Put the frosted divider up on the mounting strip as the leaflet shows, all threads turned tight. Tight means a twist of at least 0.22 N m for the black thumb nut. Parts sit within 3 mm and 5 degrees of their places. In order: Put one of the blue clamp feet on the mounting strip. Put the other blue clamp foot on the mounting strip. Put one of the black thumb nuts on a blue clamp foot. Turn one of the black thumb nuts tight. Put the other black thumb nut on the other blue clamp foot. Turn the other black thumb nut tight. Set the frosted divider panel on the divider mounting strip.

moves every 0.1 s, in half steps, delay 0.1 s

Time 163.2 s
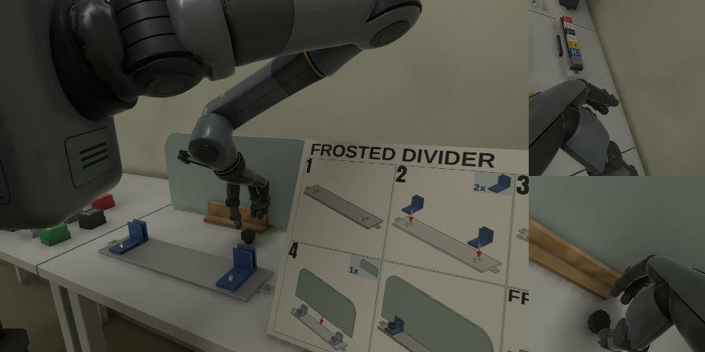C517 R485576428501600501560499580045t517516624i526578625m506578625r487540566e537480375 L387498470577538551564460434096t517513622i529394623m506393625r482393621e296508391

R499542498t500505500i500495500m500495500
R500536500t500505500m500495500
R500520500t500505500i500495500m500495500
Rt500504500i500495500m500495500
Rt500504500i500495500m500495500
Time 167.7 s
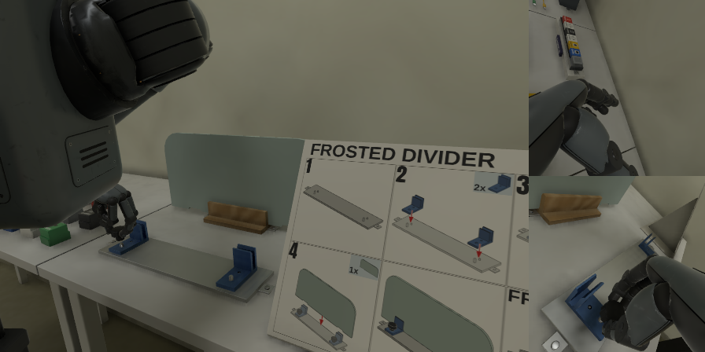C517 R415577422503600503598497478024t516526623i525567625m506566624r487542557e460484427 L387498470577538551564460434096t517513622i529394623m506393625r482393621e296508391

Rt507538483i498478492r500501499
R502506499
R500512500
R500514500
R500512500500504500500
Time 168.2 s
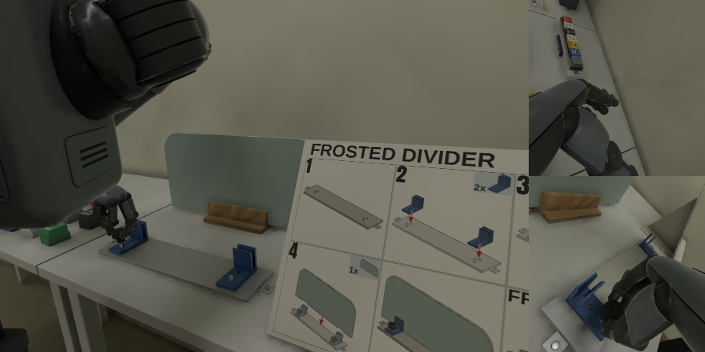C517 R415578422504600503598497478024t518526623i525568625m506566624r486543556e459485427 L387498470577538551564460434096t517513622i529394623m506393625r482393621e296508391

R500508500500534500500
R499502503501566502500
R501500504503582501500
R501500504503584501500
R501500504504584502500
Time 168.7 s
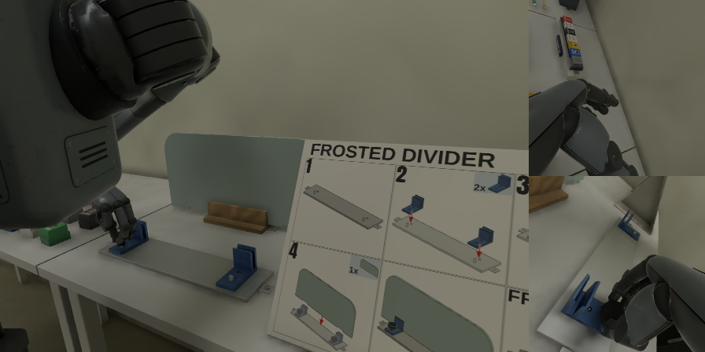C517 R415580422504600502581498441024t518526623i525568625m506566624r486543556e464490427 L387498470577538551564460434096t517513622i529394623m506393625r482393621e296508391

R501498504502578503500
R502498506501550502500
hold
Rt505537484
hold
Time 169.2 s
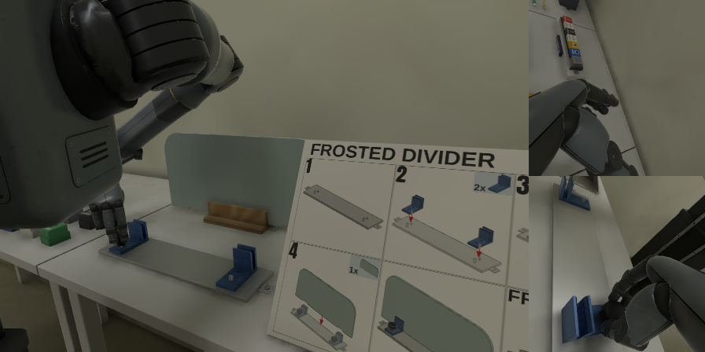C517 R415580421504600502540500409024t517526623i525568625m506566624r486543556e474494427 L387498470577538551564460434096t517513622i529394623m506393625r482393621e296508391

Rt504529490i499483495m500486494
R501498504t501510498i500494499m500495499
Rt500499500i500501500m500501500
Rt500499500i500501500m500501500
R501498504t500499500i500501500m500501500
Rt500498500i500501500m500501500
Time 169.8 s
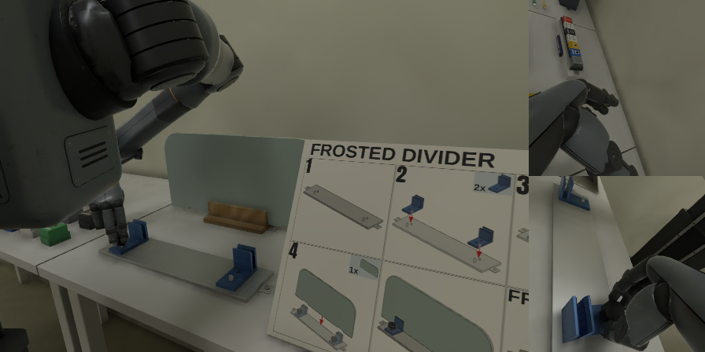C517 R415580422504600502540500408028t517525624i526570625m506568625r486543556e474494427 L387498470577538551564460434096t517513622i529394623m506393625r482393621e296508391

Rt500494499i500504499m500504499r500499502
R503500501500492500500t500490500i501510499m500511499r500499505
R503500498500482500500t500488500i501513499m500516499r500499505
R502500496498472501500t500492500i501508500m500510500r500499505
R502500496498468501500t500496500i500502500m500503500r500499505
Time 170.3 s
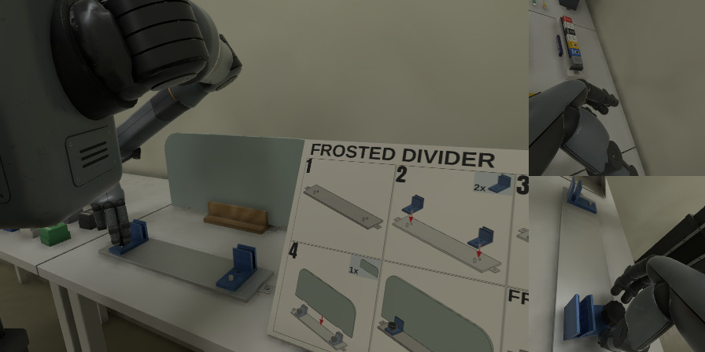C517 R416580422503600502548500412052t517514623i527582624m506582624r487542561e474493427 L387498470577538551564460434096t517513622i529394623m506393625r482393621e296508391

R504502495500466500500r500499505
R507502496500466500500
R505502497498466501500m500499500
R505500497498468501500
R505500497498468501500
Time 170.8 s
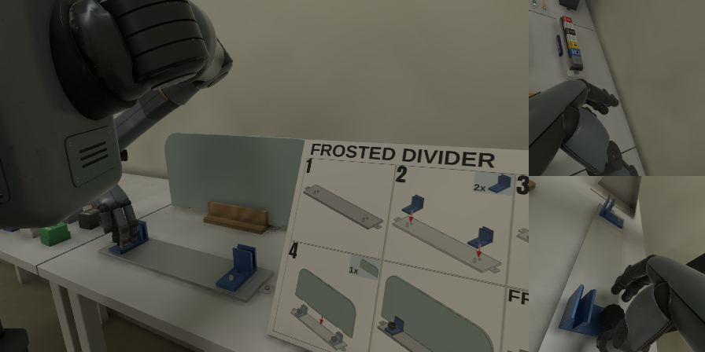C517 R417580421502600501573499432054t517511623i527582625m506582624r487541566e469492427 L387498470577538551564460434096t517513622i529394623m506393625r482393621e296508391

R504502495498468501500
R502502496500472500500
R503500498500478500500
hold
hold
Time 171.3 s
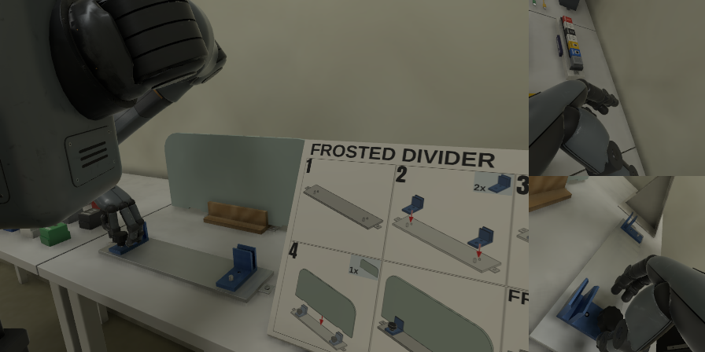C517 R418581420502600501588499452054t517511623i527582625m506582624r487541566e466490427 L387498470577538551564460434096t517513622i529394623m506393625r482393621e296508391

R500500500500500500500
hold
R503500501
R518500502
R534500504e527484501
R540500499
R539502493t501507500
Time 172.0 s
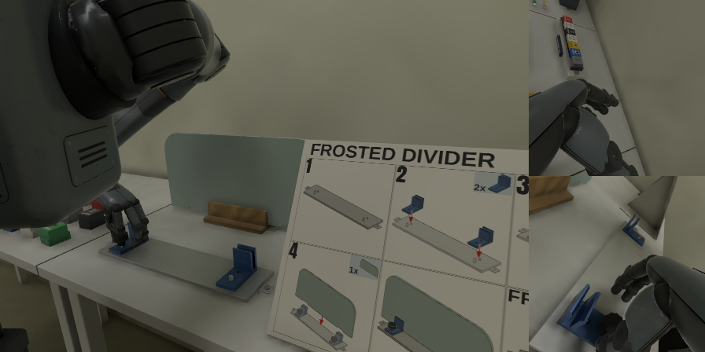C517 R421581421501600501588499452060t516505623i527582625m506582624r487541566e469488427 L386498470577538551564460434096t517513622i529394623m506393625r482393621e296508391

R529502478t500512500
R518500466t498514500
R504500459t495516500
R486500458t493513500
R471502469t491505500
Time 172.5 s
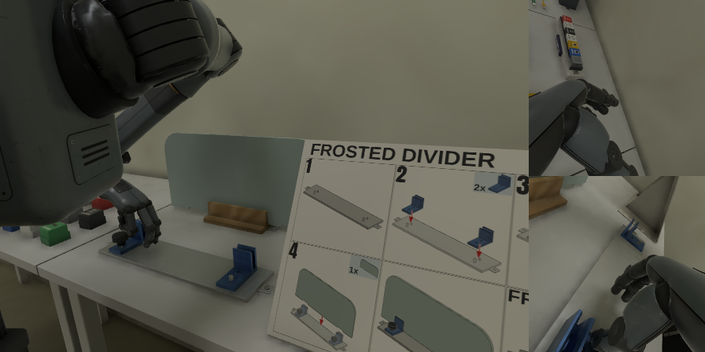C517 R428581418502600501587499451051t525514623i527582625m506582624r487541566e474486427 L387498471577538551564460434096t517513622i529394623m506393625r482393621e296508391

R462502487t490497500
R464502508t492492500 L494502502
R471502522t494487501
R484502530t499485501
R497502536t501485501 L504500502
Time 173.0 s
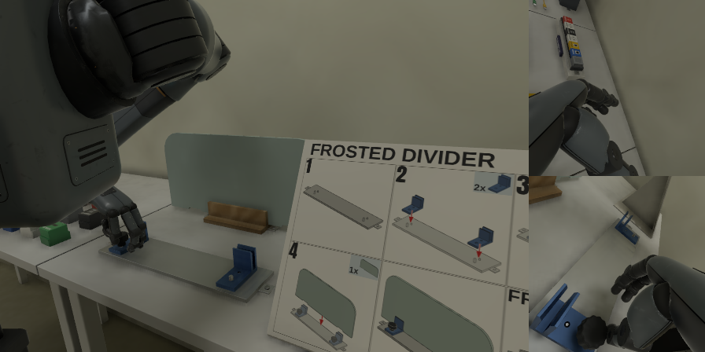C517 R420581415502600500588499452043t510523622i527582625m506582624r487541566e468488427 L386498470577538551564460434096t517513622i529394623m506393625r482393621e296508390

R512502533t507489501
R527502525
R534502511t510500501
R534502497t510506501
R528500481t507511501
